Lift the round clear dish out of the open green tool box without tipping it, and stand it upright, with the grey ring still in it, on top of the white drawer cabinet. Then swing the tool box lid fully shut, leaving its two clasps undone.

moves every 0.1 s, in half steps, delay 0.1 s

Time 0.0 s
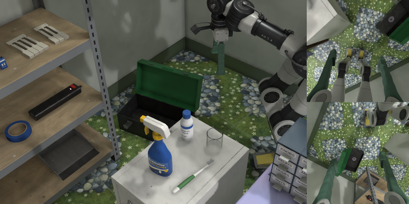C542 R579711623500600500502500400124e657667660 L549724551500600500498500600124e612680492

hold
R492506494501496503500 L501500498503496499500
R481518485501488503500 L502500495505490498500
R469530477502478505500 L506502492506484496500
R455538469503470508497 L508504488509478495500
R451544462504464511500 L509504484511472494500
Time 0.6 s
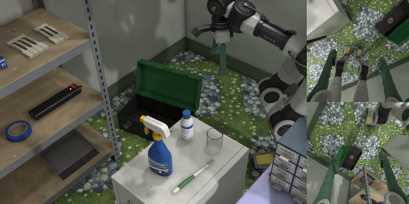C542 R574716619497600501514502401122e654669659 L550724550502600504489496599124e615680493

R449546462504464511500 L509502480511470494500
R449546462502464510500 L509502480511472496500
R449546462502464510497 L507502479508474497500
R454544461504464511500 L506504483506478496500
R456544462504464511500 L503502488503486497500
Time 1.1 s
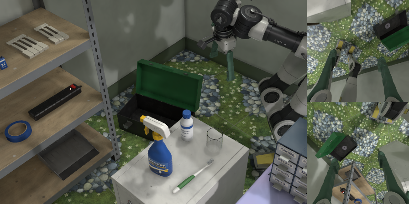C542 R561729609487599503546509411118e643673658 L552724544504599515464487592124e625680494

R457544465505464509500 L502502495501492498500
R458542466505462509500
R460542467505462509500 L501500498
R462542467505464509497
R462540472507464510500
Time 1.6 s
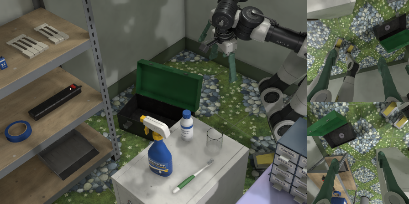C542 R549741599478598503572518433118e629675659 L552725543504599516459487590124e627680494

R464540477507464508496
R466542478506464507500
R468542479506464507500
R468540483507464508500
R466540487510464507497
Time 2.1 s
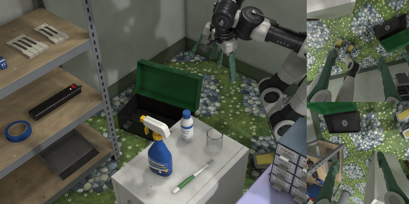C542 R539753593469595502589530466114e609674663 L552725543504599516459487590124e627680494

R467540490510464507500
R468540494510464507500
R469540501511466505500
R467538505511466505500
R467538509511464505500
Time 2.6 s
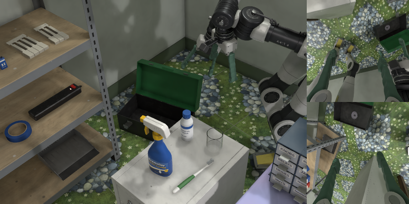C542 R531764592464593501593536497111e597672663 L552725543504599516459487590124e627680494

R467538516514464504497
R465538519514466504500
R463536523514466504497
R463534529516466503500
R461532537516466503500
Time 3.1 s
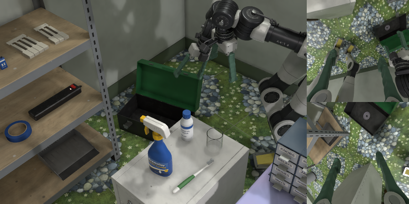C542 R521774597459591501587538532106e585668663 L552725543504599516459487590124e627680494

R458528545516468503500
R455526552517468501497
R452524557519468502500
R451522565519468502500
R447516573520468500500
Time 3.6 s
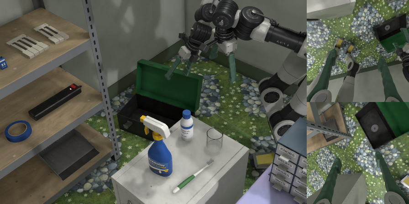C542 R508782610456590503571532563103e576664662 L552725543504599516459487590124e627680494

R442510579522470501500
R441502585522472501500
R440496589522472499496
R438490593522474499500
R441486592521476498495
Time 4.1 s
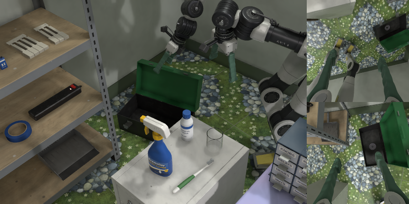C542 R492783633454588509549517585100e566658664 L552725543504599516459487590124e627680494

R443484591521478498500
R444484584520480500500
R456488568515484500500
R470490548512488499500
R484494526
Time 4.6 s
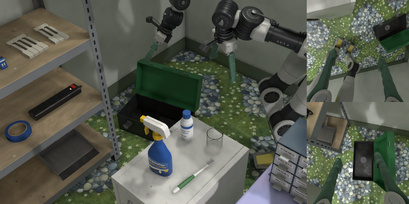C542 R478779655453587515533502595098e559652664 L552725543504599516459487590124e627680494

R493498510
hold
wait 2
R501502498 L500502500
R503510499e499508502 L502508501e503508499
R504518500e499516506 L502516501e503516499
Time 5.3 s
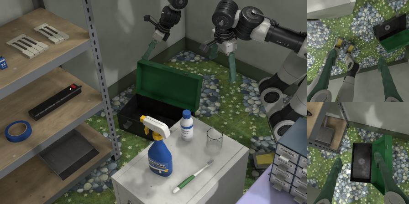C542 R476779657453587515531500595098e558651663 L552725543504599516459487590124e627680494

R504524502e502524510 L503522499e499524497
R502528501e501530512 L500526500e498528495
R503536499e500536511 L500534500e497536497
R500538500500500500500e500542511 L500538500e497540497
R499544502e501546507 L500544500e500542496
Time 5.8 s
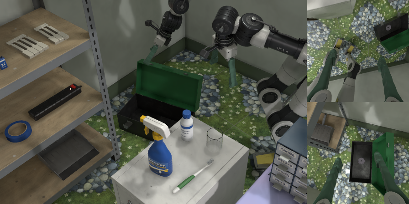C542 R478786656453587516531500595098e558659665 L553732543504599516459487590124e628687493

R500550500e500548500 L500550500e500542496
R500548500e499548497 L500550500e500542496
R498544499e500544500 L500544500e499538497
R498540499e500542504 L500540500e499538497
R500538500e499540506 L500538500e499540497
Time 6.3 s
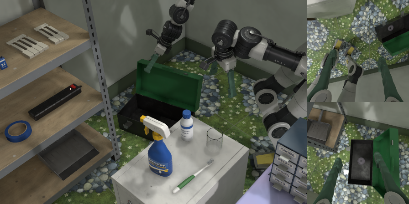C542 R478799657453587516531500595098e558671665 L553745543504599516459487590124e627698492

R499538502e499540506 L500540500e497538497
R500538500e499540506 L500538500e497538497
R500540500e500540504 L500540500e497538497
R500542500e499542502 L500542500e499538497
R498540499e498542504 L500540500e498538499
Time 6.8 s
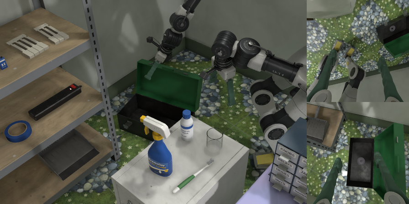C542 R478810657453587516531500595098e558682667 L553755543504599516459487590124e627709491

R498540499e498542504 L500542500e498538499
R500540500e498540504 L500542500e497538497
R501540498e498540504 L500540500e497538497
R500540500e499540506 L498538499e497538497
R500544500e498544504 L498542499e497540497
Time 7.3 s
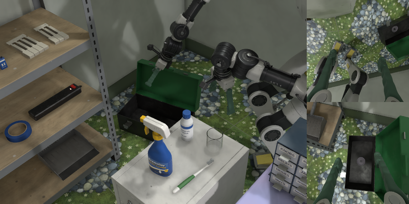C542 R477822656453587515531500595098e558696668 L553768543504599516459487590124e627721490

R499542502e499544506 L500542500e497540497
R500544500e498544504 L500544500501500498500e497540497
R501542503e498542505 L500542500e497540497
R500542500e499542508 L500540500e498540495
R499538502e498542510 L500538500e498542495
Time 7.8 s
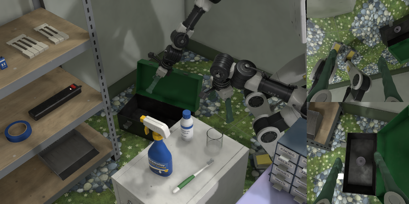C542 R478833657453587516531500595098e557705669 L553779543505598517459487590124e626730489

R501542498e497544507 L500542500e499542493
R498542499e499544508 L500542500e497542492
R498544499e499544508 L498544499e496542494
R499540502e497542512 L498542499e496542494
R500540500e497542512 L500540500e496542494
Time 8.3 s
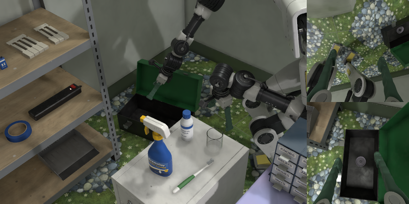C542 R477844657453587515531500595098e556717671 L553790543505598517459487590124e625741488

R500538500e498542514 L500538500e497542492
R501540498e499544513 L500538500e496544494
R500540500e498544514 L499540502e494544493
R499542502e499544513 L500542500e495544491
R497540501e499544513 L500540500e495544491
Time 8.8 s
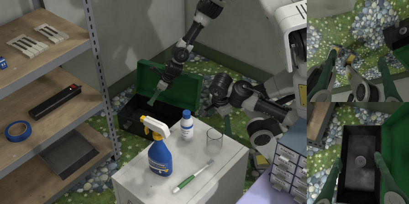C542 R477856657453587516531500595098e556731675 L553802543505598517459487590124e623756485

R498540499e497544512 L500542500e495544491
R500538500e499544513 L500540500e495544491
R500538500e499544513 L500540500e495544491
R498538499e499544513 L497538501e495544491
R496538498e497544512 L498538499499500502500e495544491
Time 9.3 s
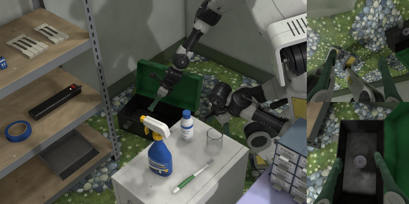C542 R477866657453587516531500595098e555741678 L553812543505598517459487590124e622765483

R497536501e500542515 L498536499e493544490
R499528502e500538520 L500530500e491544491
R500522500e501532516 L499522502e492536494
R498516499e503522508 L499516502e497522497
R500510500e504514502 L500512500e501510498
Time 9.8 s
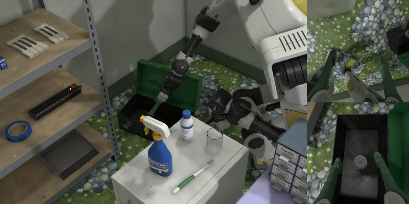C542 R477874657453587516531500595098e555751682 L552820543504599516459487590124e620777481

Le501504498
R500502500
hold
hold
hold
R501508498e504510500 L500506500e503506499
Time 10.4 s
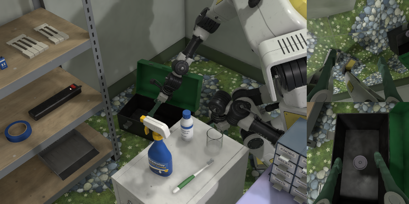C542 R476875657453587516531500595098e556753682 L552822543504599516459487590124e619778481

R501524498e509530500 L500520500e501518498
R503540499e513546501 L500536500e498532495
R502544501e511550500 L500544500e497538492
R497540501e510548502 L498542499e495536491
R497530501e510540502 L500532500e497532492
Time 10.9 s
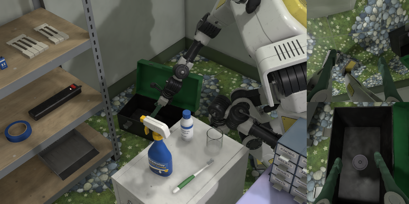C542 R477883656453587515531500595098e557762682 L552829543504599516459487590124e619784480

R498516499e510524502 L500516500e498518495
R499504502 Le501504498
hold
hold
hold
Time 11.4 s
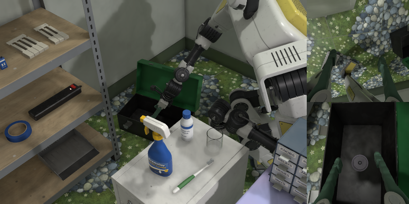C542 R476887657453587516531500595098e559767682 L552833543504599516459487590124e618788479

R503522499
R504546500500500500496
R507568499
R507576499501500503494
R507570499
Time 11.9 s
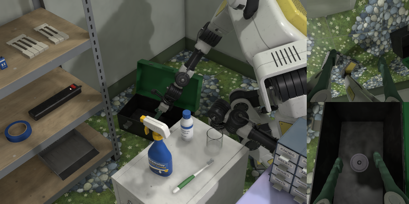C542 R477896657453587515531500595094e558771675 L552833543504599516459487590124e618788479

R504556500500500500500
R502542501
R500532500
R500518500
R501506498502500501497
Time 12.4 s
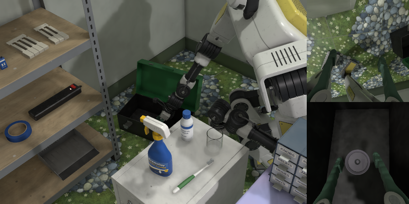C542 R478910657453587515531500595091e555778658 L552833543504599516459487590124e618788479

R502500501
R502500501500500500478
hold
R500500500
hold
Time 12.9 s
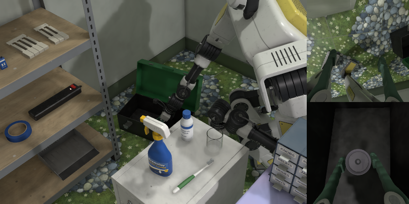C542 R478911657452586515531500595073e555778657 L552833543504599516459487590124e618788479

R500498500
R500484500
R500466500
R500446500
R500430500
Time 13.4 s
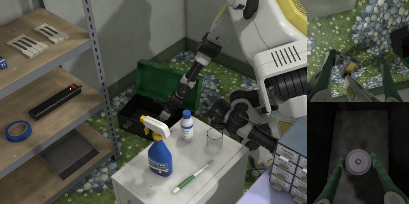C542 R478907657452586516531500595073e556777663 L552833543504599516459487590124e618788479

R500420500
R498416499
R497424501
R500440500
R500458500
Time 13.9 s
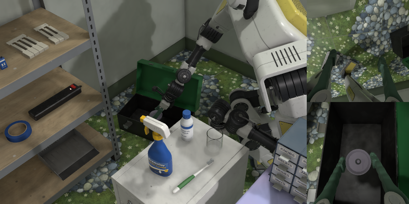C542 R478886657452586516531500595073e561767683 L552833543504599516459487590124e618788479

R500474500
R500488500
hold
R498500499
hold
hold
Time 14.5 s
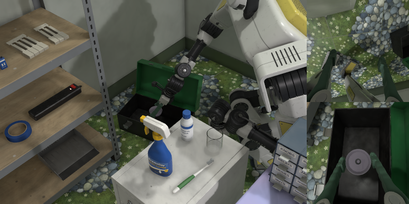C542 R478880657452586516531500595073e562764687 L552833543504599516459487590124e618788479

hold
R501494498500492500500
R501490494500482500500
R501486492500472500500
R502484490500466500500
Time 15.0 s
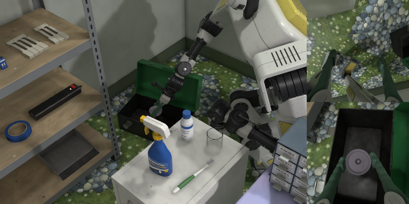C542 R478878655451586511522500597073e562763689 L552833543504599516459487590124e618788479

R501480487498462499500
R501478487498462499500
R505478485498462499500
R506476481500462500500
R508470477500462500500
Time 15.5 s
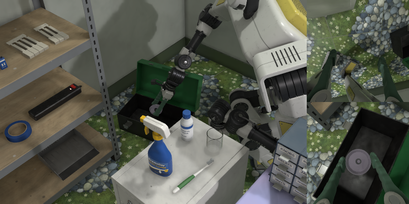C542 R479873652450587494487500599073e561755696 L552833543504599516459487590124e618788479

R511466472498462499500
R510462467498462499500
R515460463500460500500
R517456457500460500500
R521452454498462499500
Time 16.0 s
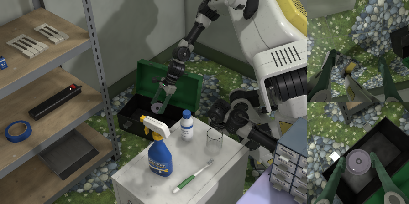C542 R483861642456586475449499586073e560746703 L552833543504599516459487590124e618788479

R521446448499462497500
R524440443501462498500
R527436435500462500500
R531434433498462499500
R530430428498462499500e472472503
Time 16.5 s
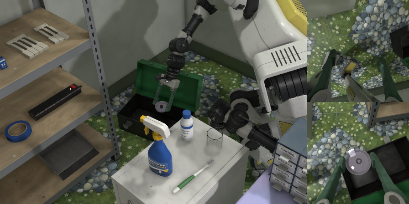C542 R489847628466586463425499566073e558739706 L552833543504599516459487590124e618788479

R532426425499462497500
R532424425501464498500
R533422423501466498500
R528422423499468497500
R526422424499472497500
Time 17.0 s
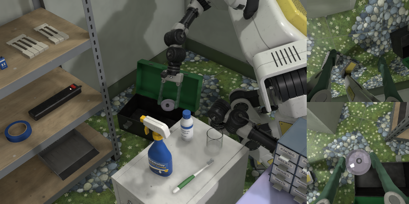C542 R499826607481587454407499537073e550734705 L552833543504599516459487590124e618788479

R526420424498474499500
R524418423500476500500
R521418424501478498500e428478456
R519418425501480498500
R518416427501482498500
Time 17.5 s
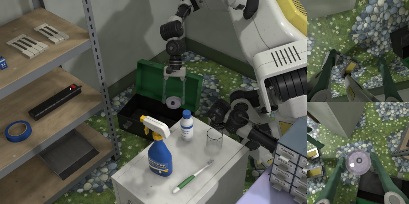C542 R506802585493587451401499514073e531728694 L552833543504599516459487590124e618788479

R516416426501486498500
R513414427498488499500
R513414427498490499500
R513414429500492500500e432446427
R511414428501494498500e434432422
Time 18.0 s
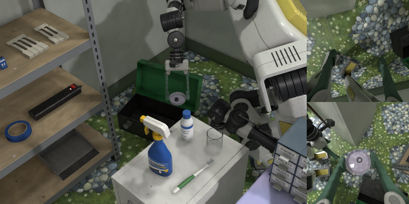C542 R510781568498586450400500504073e516721680 L552833543504599516459487590124e618788479

R510414430501494498500e443408428
R510414430500494500500e452386432
R510416425e462398430
R510422419498496499500
R511432413498494499500
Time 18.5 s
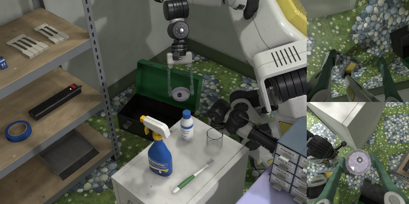C542 R513758548500587450400500499073e501696660 L552833543504599516459487590124e618788479

R513444405e481438406
R513458398500496500500e489428398
R513472394e494454398 L500500500502500501500
R512488396e497482400
R510500406497500501500e501496406
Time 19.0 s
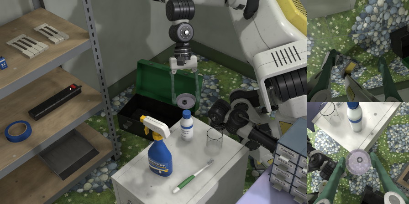C542 R517746518503587451400501495073e497680627 L552833543504598517459486590124e619788479

R506504428e504498429
R504506453
R501504478
R501502494
hold
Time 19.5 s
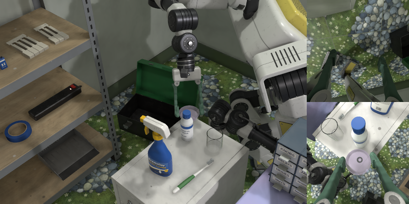C542 R518747507502587450400500496073e498680616 L552833543504598517459486590124e619788479

hold
R500520496
R500538489
R500542489
R501534494
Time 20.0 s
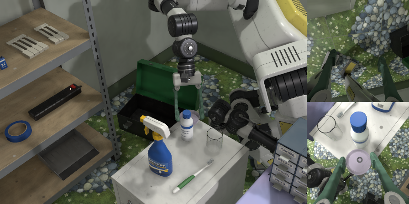C542 R518752505502587450400500495073e498683614 L552833543504598517459486590124e619788479

R499524497
R498518499500500500517
R500510500
hold
hold
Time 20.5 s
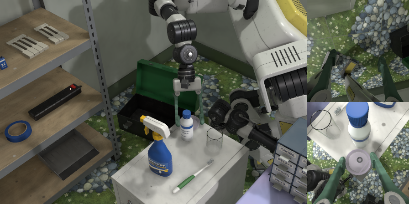C542 R518757505502586450400500495075e497687614 L552833543504598517459486590124e619788479

hold
hold
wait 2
R498476505
R496456518499502497500
R495456544497504488500
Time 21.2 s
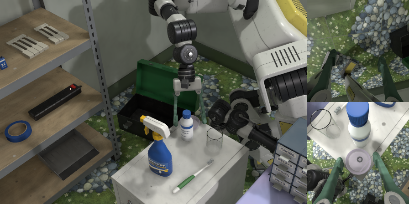C542 R518755505502587450400500495090e497686614 L552833543504598517459486590124e619788479

R493472569495508478497
R490500585494512471500
R493524589493514468500
R493536589492514465500e515570626
R491536588490514465500
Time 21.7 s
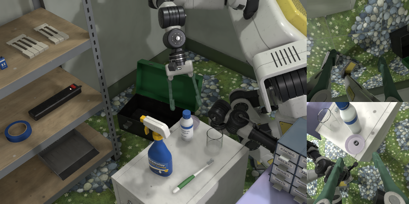C542 R516751523514582445402520504087e497693638 L552833543504598517459486590124e619788479

R491534588490514465500
R491534588492514465500
R492536591492512465497
R491536588492514465500
R491536588492514465500
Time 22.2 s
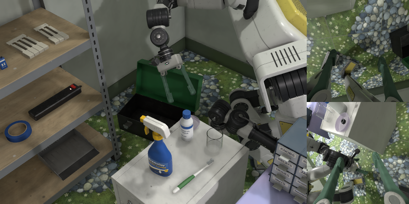C542 R513761548531569435415551513087e507710670 L552833543504598517459486590124e619788479

R494536590492514465500e562530581
R495538592491516467500
R499540594491518467497
R504544594493520468500
R505546595492522470500
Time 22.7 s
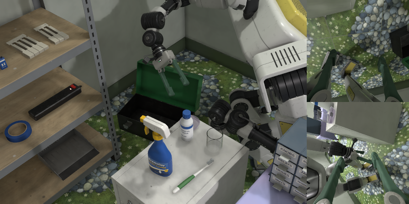C542 R512772575540550423441578520081e529721696 L552833543504598517459486590124e619788479

R507546596491522472500
R511548597493522473496
R513550596493524473500
R516550595493524473500
R516550595494524475500e562494533
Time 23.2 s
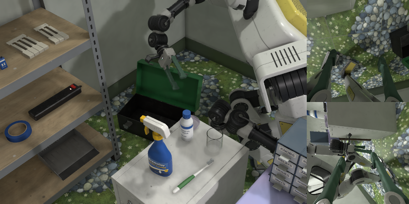C542 R514784599534536413466591524077e546724707 L552833543504598517459486590124e619788479

R516548595495526478496
R517546598496526480500
R516546600498524481500
R516542600499524484500
R518540600501526487496
